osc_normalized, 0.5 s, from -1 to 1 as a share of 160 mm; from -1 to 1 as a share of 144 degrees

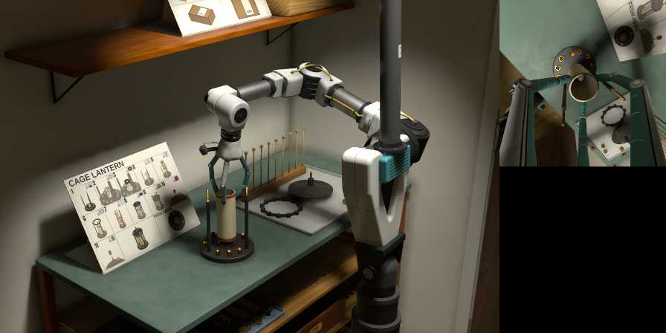R 492 84 192, 16 -7 -98, 46 -88 14, 56, tips 0 -33 199, 31 18 199, -29 17 200. Base. Camera -777 1592 1108, 57 -73 -38, -79 -61 0

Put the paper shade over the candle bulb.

[0.002, -0.001, -0.119, 0.000, 0.000, 0.000, 0.53, 0.000, 0.000, 0.000, 0.000, 0.000, 0.000, 0.000, 0.000, 0.000, 0.000, 0.000, 0.000]
